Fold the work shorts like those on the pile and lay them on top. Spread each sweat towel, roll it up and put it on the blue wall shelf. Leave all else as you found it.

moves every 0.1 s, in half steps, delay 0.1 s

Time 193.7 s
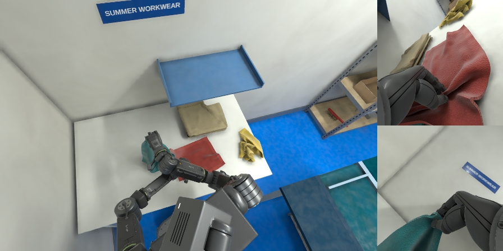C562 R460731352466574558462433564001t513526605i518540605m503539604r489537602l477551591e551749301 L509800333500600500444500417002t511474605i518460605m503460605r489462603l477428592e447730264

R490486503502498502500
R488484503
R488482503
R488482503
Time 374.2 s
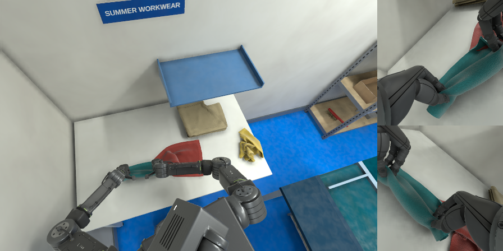C562 R465790328494597476467520592004t514526605i520541605m504543606r490539602l476540592e550730314 L426790321510598481516479403006t514475606i518457606m504457605r490461602l477460592e401707245

R487496547478500498500 L487494549477498494500
R486502551480502497500 L486502553482500495500
R484508555484502499500 L486508555486500497500
R487512547 L487512547e542504559
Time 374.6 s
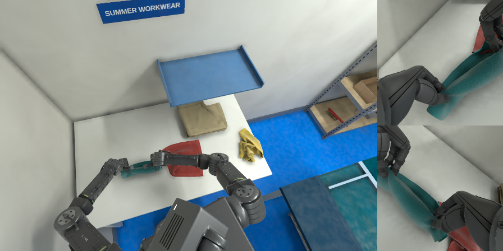C562 R462789335495593464468533589003t514526605i520541605m504543605r490538602l476540592e545727317 L424789328514594469516467407005t514475606i518457606m504457605r490461602l477460592e406707256

R491514537496500500500 L492516535
R496512522 L495512520
L499506510500500500500
hold
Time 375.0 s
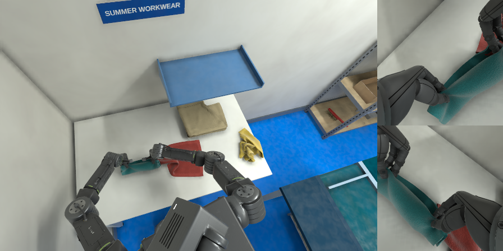C562 R460792341495592461469536588003t514526605i520541605m504543605r490538602l476540592e542726317 L422792334514593466515464408005t514475606i518457606m504457605r490461602l477460592e411707262

R502500500
hold
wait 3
L502500498
hold
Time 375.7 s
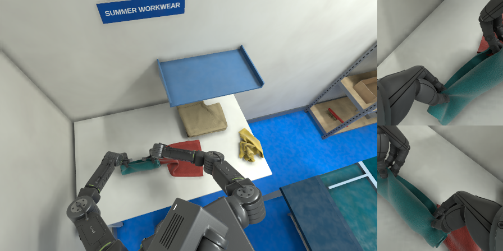C562 R460792341495592461469536588003t514526605i520541605m504543605r490538602l476540592e542726317 L422792335514593466515464408005t514475606i518457606m504457605r490461602l477460592e411707262

L502500500
hold
hold
hold
R500496504502500500500t500520493i497491496m500496498r500500499l500501500 L500496504502500500500t501475492i499508497m500504499r500500499l499499500
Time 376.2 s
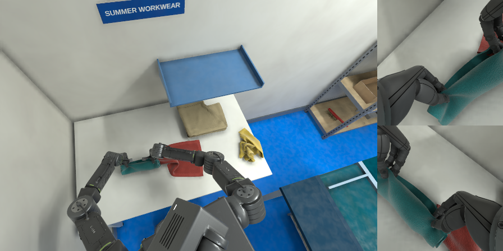C562 R460792341495592461469536588003t514526605i520541605m504543605r490538602l476540592e542726317 L422792335514593466515464408005t514475606i518457606m504457605r490461602l477460592e412708262

R499494508504500502500t500510497i499501500m500504500r499508501l498507501 L499496508504500502500t500486495i499499499m499495500r499492501l498493501
R497494512t499495499i500515501m500513500r498521502l498519502 L499496510506500502500t499503498i500485501m499483501r499480501l497479501
R497496512506500502500t499486499i500523500m500522500r498526500l500524500 L499496510506500502500t499513498i499481500m500481500r500477501l500474500
R497496510506500502500t499483499i498521499m500519499r500519499 L499498510506500502500t499516498i500479498m500484499r500480499
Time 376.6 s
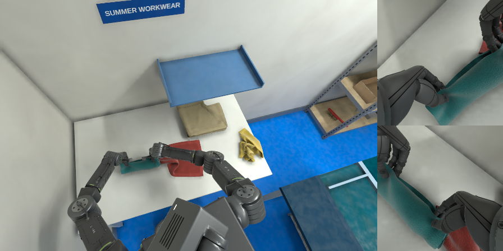C562 R460791343495593463468534589020t513522605i519554606m503555606r488557603l474557594e541725318 L422792337514594469516467407021t513478605i518446607m503443606r489444603l474442593e412708262

R497496508506500504500t499489500i498514499r502511499 L499498510506500502500t500512499i500486498m500490499r501489499
R499496510506500504500i499505500m500504500l502506499 L501496510506500502500t500504500i500494499l501496499
R499496510i500501500 L501496510506500502500
R499496512506500502500t500501500 L501496512506500502500
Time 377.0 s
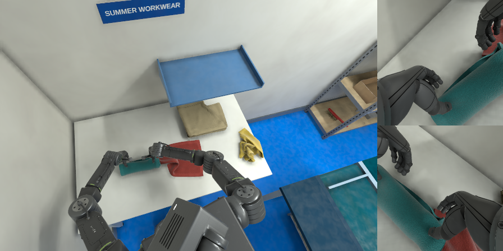C562 R459791345493594466468530590043t512511605i518567605m503567605r490567602l477568592e541725318 L421792339513595472516470406043t512489604i518433605m503433605r490433602l476432592e412708263

R497496512506500502500l500501500 L499496512506500502500
R497498512506500502500 L499496512506500502500
R497498512506500502500 L499498512506500502500
R499498510506500504500 L499498510506500502500
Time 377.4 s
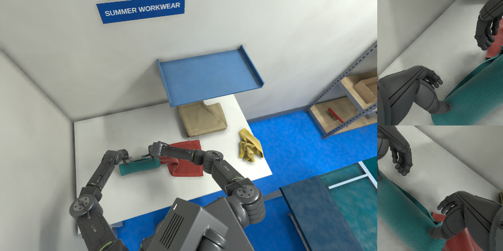C562 R458791348493595469468527591042t512512604i518567605m503567605r490567602l477569592e540725318 L421792341513596475516473405043t513488605i518433605m503433605r490433602l476431592e413708264

R499498510506500504500 L499498510506500500500
hold
hold
hold
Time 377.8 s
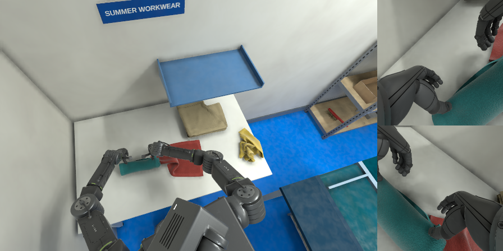C562 R458791349491595472467524591042t512512604i518567605m503567605r490567602l477569592e540725318 L420792343513597477516475404043t513488605i518433605m503433605r490433602l476431592e414709264

hold
R514484501504496500500t500497500i500503500m500503500r500502500l500502500 L504490498502500504500t500502500i500498500m500498500r500497500l500497500
R528468504506490500500t500492500i500508500m500508500r500508500l500508499 L506482496504500506500t500508500i500492500m500492500r500492500l500492499
R545452507512480499500t500491500i500509500m500509500r500509500l500508499e560486530 L508472495509500509500t500513500i500487500m500487500r500487500l500489498
R557442508514472499500t500493500e575480535 L512466493511500511500t500516500i500484500m500484500r500484500l500487496
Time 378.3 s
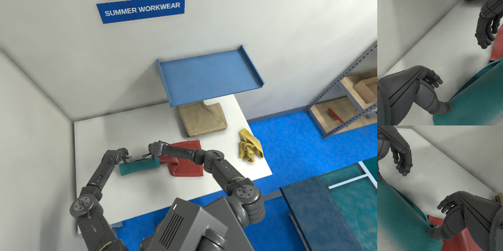C562 R460788350493596474464522591052t512507605i518572605m503572606r490572603l477575591e545724320 L420790343511597479516477404052t512493605i518428605m503428605r490428602l476425591e412707263

R558446504514466501500e579476532 L516466493511500513500t500515499m500485500r500485500l500489495
R556454500514462501500 L517470491511500515500i500492499
R552464494512460501500 L519478491511500515500i500496499
R550470492512460501500 L523484490513498515500
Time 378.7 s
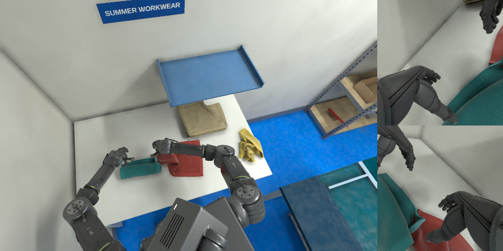C562 R469780351496598481447514584061t512502605i518576605m503576605r490577602l477578591e558721325 L422785342503599485518485403081t512509604i518412605m503411605r490411603l476413586e408705259

R547472489510460501500 L527488488513498513500e495502492
R545474483510462501500 L531490488513498513500
R542478477510460501500 L535492487511498515500
R540482473510460503500 L539492485511498515500
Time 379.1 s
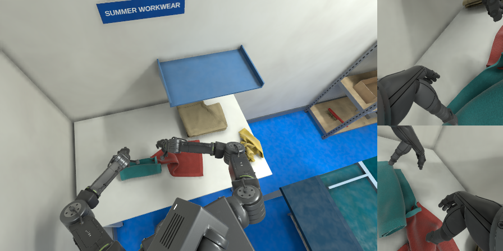C562 R477775350499599487430509571061t512502605i518576605m503576605r490577602l477578591e569717327 L426783341495600492520493402081t512510603i518411604m503411605r490410602l476412586e407706257

R538484471512460503500 L545494485511498515500
R536486465510462501500 L549494482513498515500
R531490460512462501500 L551494482513500515500
R527492458510462501500 L553496482511500513500
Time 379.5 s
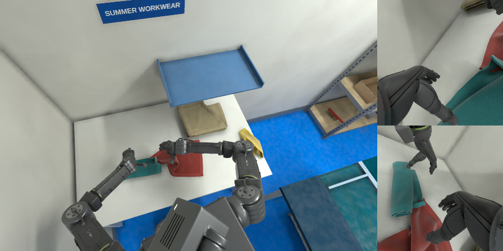C562 R483773345500600494415503553061t512502605i518576605m503576605r490577602l477578591e577714327 L433782339486599499521502402081t512510603i518411604m503411605r490410602l476412586e409709256

R521494460508466501500 L545496485509498511500
R516496467506474502500 L537498487507498508500
R508498477504484502500 L521498490
hold
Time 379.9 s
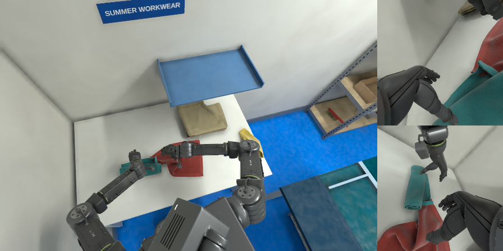C562 R486772339500600499407500537061t512502605i518576605m503576605r490577602l477578591e582712326 L440782337480598504522508403081t512510603i518411604m503411605r490410602l476412586e411712256

R502498494 L504500496
hold
hold
hold
hold
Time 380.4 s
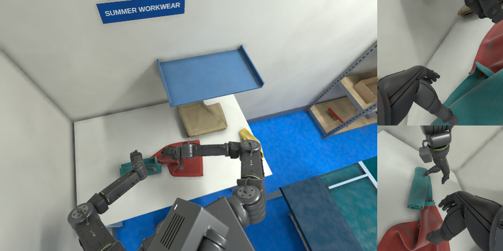C562 R487772338500600500406500535061t512502605i518576605m503576605r490577602l477578591e582712326 L441782336480598504522508403081t512510603i518411604m503411605r490410602l476412586e411713256

hold
L500500498
R498498496 L498500498
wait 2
R500500498
hold
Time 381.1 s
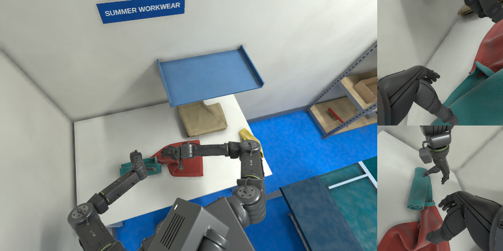C562 R486772338500600500406500535061t512502605i518576605m503576605r490577602l477578591e582712326 L441782336480598504522508403081t512510603i518411604m503411605r490410602l476412586e411713256

hold
L500498496
L495498492 B501499498
L491500487 B502497496
L487500483500498502500e487494491 B502496495
L482500479500496502500e485492487 B503495494
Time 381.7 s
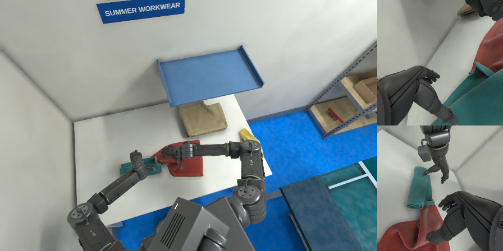C562 R488772340500600500407500536061t512502605i518576605m503576605r490577602l477578591e583712327 L441782337480598504521508403081t512510603i518411604m503411605r490410602l476412586e411712257

L476498472 B504494492
L469498466500494500500 B504492490
L465500460500494500500 B505491488
R502498498 L461498455500492500500 B506490487
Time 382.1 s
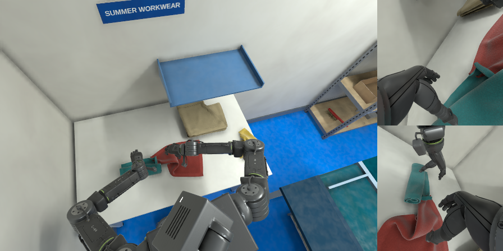C562 R493772343500600500408500539061t512502605i518576605m503576605r490577602l477578591e588712328 L441782337479598504521509403081t512510603i518411604m503411605r490410602l476412586e410711259

L456498451500492500500 B506490485
L452498449500492500500 B506489484
L448498444500492500500e466484452 B507488484
L446500440500490500500e466482450 B508487483
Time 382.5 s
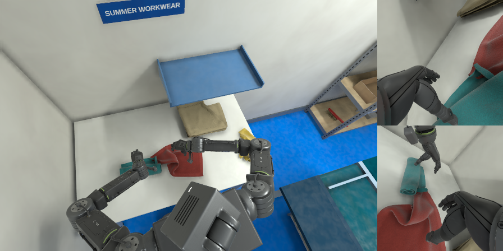C562 R502772349500600500410500543061t512502605i518576605m503576605r490577602l477578591e596712329 L442782337479598504521509403081t512510603i518411604m503411605r490410602l476412586e409710261

L443500438500490500500 B508486482
L443500438500490500500 B508486482
L441498434500490500500 B508486481
L441498432500490500500 B508486481
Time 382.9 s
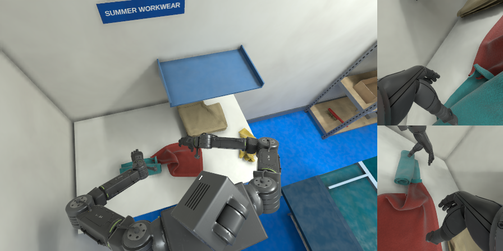C562 R513772356500600500412500548061t512502605i518576605m503576605r490577602l477578591e606712331 L442782338480598505521509403081t512510603i518411604m503411605r490410602l476412586e409707263

L439500432498490500500 B508486481
L439498434500490500500 B508486481
L439500434500490500500e474470446 B508486481
L441498436500490500500 B508486482
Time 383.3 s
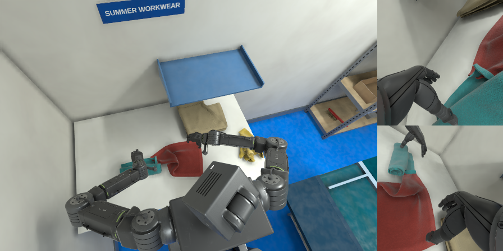C562 R525772362500600500415500553061t512502605i518576605m503576605r490577602l477578591e616712331 L442782338480598505521509403081t512510603i518411604m503411605r490410602l476412586e410702265

L443498438500490502500 B508487483
L448500440498490500500 B507488483
L450500441500490500500 B506488484
L452498445500492500500 B506489485
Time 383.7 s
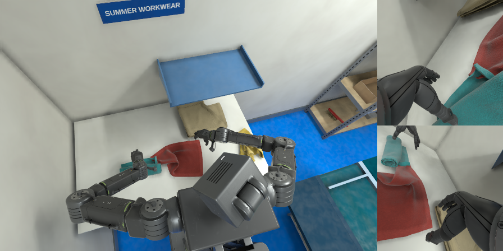C562 R535772367500600500418500557061t512502605i518576605m503576605r490577602l477578591e625712331 L442782337480598504521509403081t512510603i518411604m503411605r490410602l476412586e412698268

L454498449500492500500 B506490487
L459498457500494500500 B506491488
L463500461500494500500 B505492489
L469500464 B504493490
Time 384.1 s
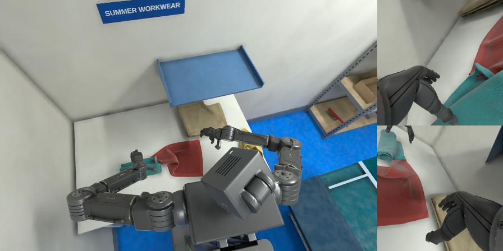C562 R543772370500600500420500561061t512502605i518576605m503576605r490577602l477578591e631712331 L441782337480598504521509403081t512510603i518411604m503411605r490410602l476412586e414694269

L474500470500496500500 B503494492
L480498473500496500500 B503496494
L485498481 B502497496
L489498489
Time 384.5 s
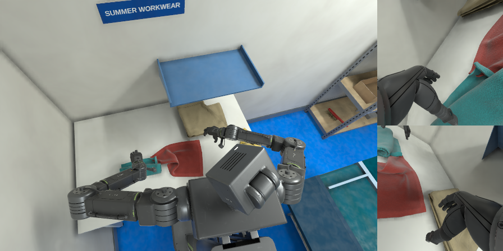C562 R547772372500600500422500562061t512502605i518576605m503576605r490577602l477578591e635712331 L441782336480598505521509403081t512510603i518411604m503411605r490410602l476412586e415691270

hold
hold
L500500496
hold
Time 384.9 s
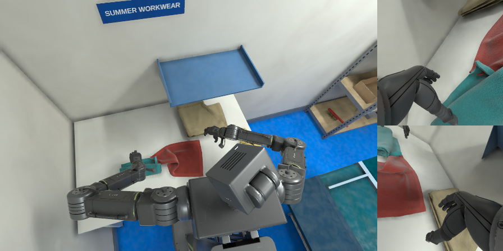C562 R547772372500600500422500562061t512502605i518576605m503576605r490577602l477578591e635712331 L440782336480598505521509403081t512510603i518411604m503411605r490410602l476412586e415691269

hold
hold
L507502489
L511508479498502500500
L518516467496504500500
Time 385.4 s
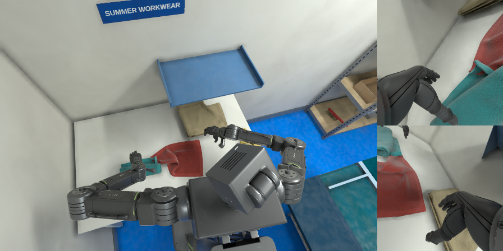C562 R547772372500600500422500562061t512502605i518576605m503576605r490577602l477578591e635712331 L441783335480598504521509403081t512510603i518411604m503411605r490410602l476412586e415691269

L523526460496504500500
L521538464496504500500
L518550473496504500500
L513558481
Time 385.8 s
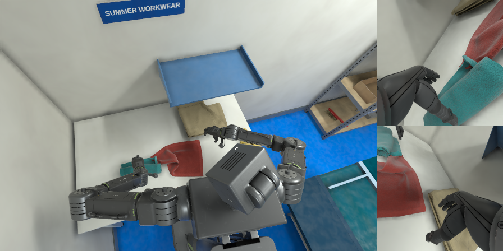C562 R547772372500600500422500562061t512502605i518576605m503576605r490577602l477578591e635712331 L444789329480598502519506402081t512510603i518411604m503411605r490410602l476412586e416694269

L507560487
L506552494
L504542496
L502524498
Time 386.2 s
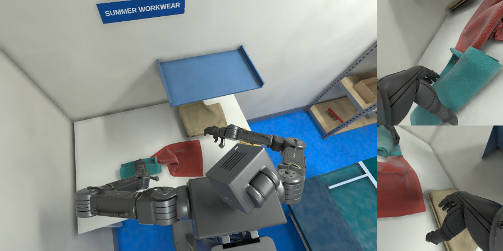C562 R547772372500600500422500562061t512502605i518576605m503576605r490577602l477578591e635712331 L445798328480598502518506402081t512510603i518411604m503411605r490410602l476412586e418700271

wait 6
L502498500
hold
hold
Lt500490501i500505501m500506500r500505500l500504502
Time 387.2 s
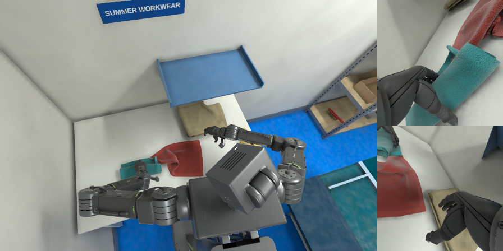C562 R547772372500600500422500562061t512502605i518576605m503576605r490577602l477578591e635712331 L445799328480598502518506402081t512510603i518411604m503411605r490410602l476412586e419701272

Lt500485501i500511501m500512500r500511500l501508504
Lt500486501i500513501m500512500r500511500l501508504
Lt500488500i500511500m500512500r500511500l500507503
Lt500488500i500511500m500512500r500511500l500509502
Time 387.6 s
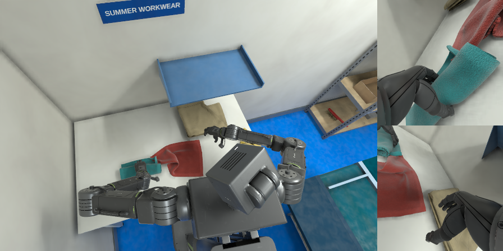C562 R547772372500600500422500562061t512502605i518576605m503576605r490577602l477578591e635712331 L445799328480598502518506402057t512494605i518425606m503424605r490423603l477421590e419701272

Lt500488500i500511500m500512500r500511500l500510501
Lt500495500i500511500m500510500r500511500l500512501
Lt500497500i500505500m500505500r500505500l500506500
Li500501500m501500500r500506500l500507500
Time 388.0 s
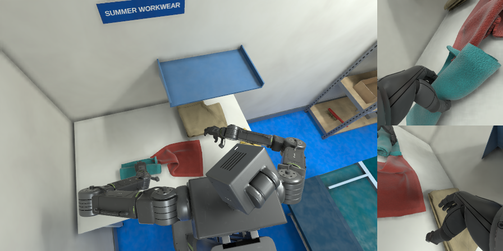C562 R547772372500600500422500562061t512502605i518576605m503576605r490577602l477578591e635712331 L445799328480598502518506402036t512485605i518437606m503437605r490436603l477434592e419701272

Lt501493499i500503499m500501500r500506500l500506500
Lt501488498i500506499m500503499
Lt501488498i500507499m500504499r500504499l500503500
Lm500504499r500504499l500503500
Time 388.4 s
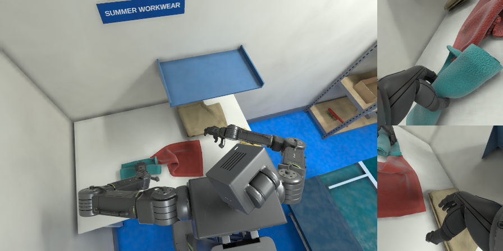C562 R547772372500600500422500562061t512502605i518576605m503576605r490577602l477578591e635712331 L445799328480598502518506402024t513476603i518441605m503439604r490441602l477440592e419701272

Lt500497499m500503500r500504500l500503500
Lt500499500i500502500l500503500
Lt500501500r500503500
Li500501500l500502500
hold
L502500500500502500500t500500501
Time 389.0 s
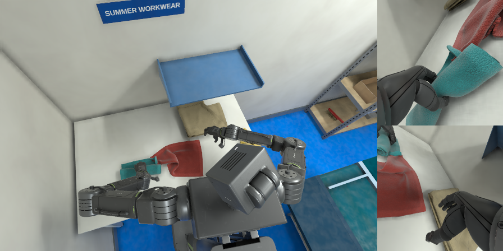C562 R547772372500600500422500562061t512502605i518576605m503576605r490577602l477578591e635712331 L445799328480598502518506402023t513478604i518442605m503442605r490445602l476445592e419701272

L498498504498510500500
L493498511498518500500
L487498517496524500500m500501501r500502500l500501500
L485498519496528500500
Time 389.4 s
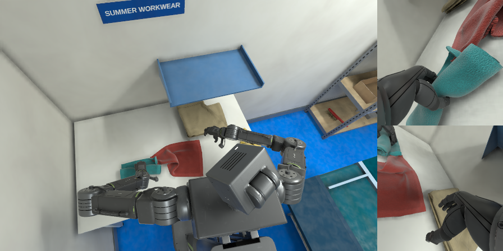C562 R547772372500600500422500562061t512502605i518576605m503576605r490577602l477578591e635712331 L444799329480598502510504401025t513479605i518442605m503442605r490446602l476445592e418700272

L487496521496528500500
L488496523496528500500i500502500r500501500l500501500
L490496523498528500500r500501500
L490496525498530502500
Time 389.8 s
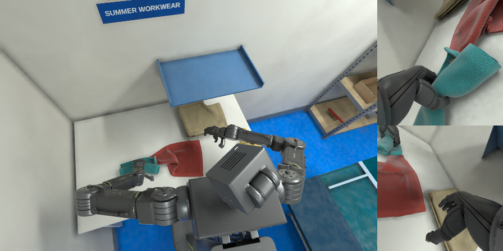C562 R547772372500600500422500562061t512502605i518576605m503576605r490577602l477578591e635712331 L441799333480598503494502400024t513479605i518443605m503443606r490448602l476446592e418698273

L492498523498530502500t499498499m500501499r500501500l501501500
L492496525496528502500
L494498525496528502500m500501500r500501500
L494496525496528502500e500490524
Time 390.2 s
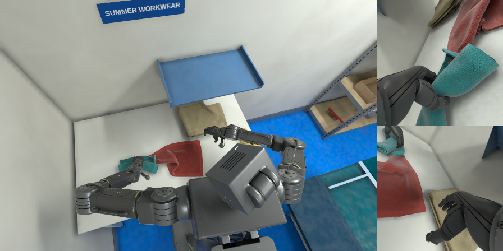C562 R547772372500600500422500562061t512502605i518576605m503576605r490577602l477578591e635712331 L440799338479598505477500403022t513478604i518443605m503443605r490448602l477447592e418697274

L496498524496530502500
L494496525498530502500
L496496524498530502500
L496496524498528502500
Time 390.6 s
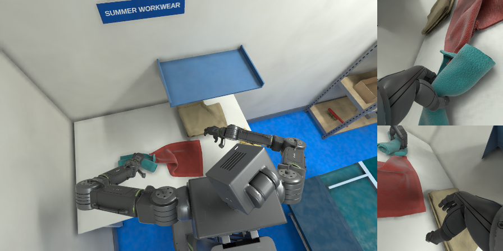C562 R547772372500600500422500562061t512502605i518576605m503576605r490577602l477578591e635712331 L439799342479598506461498408022t513478604i518443605m503444605r490449602l477447592e418695278

L498496526496528502500
L500498526496528502500
L500498526496528502500
L500498526498528504500
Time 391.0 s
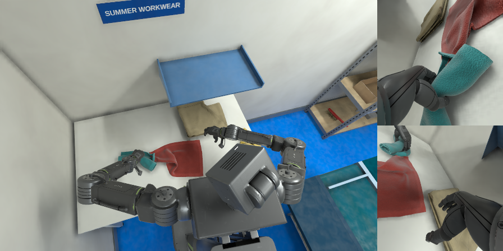C562 R547772372500600500422500562061t512502605i518576605m503576605r490577602l477578591e635712331 L438799347479598508447495416022t513478604i518443605m503444605r490449602l477447592e418694284

L502496526498530504500
L502496524498530504500
L504498524496530502500
L504498526496528504500
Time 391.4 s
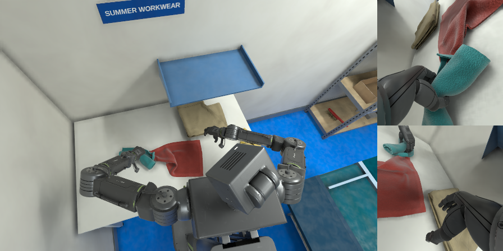C562 R547772372500600500422500562061t512502605i518576605m503576605r490577602l477578591e635712331 L438798351479597510433493426022t513478604i518443605m503444605r490449602l477447592e420693290

L506498526498528504500
L506498524498526504500
L503498516498520502500
hold
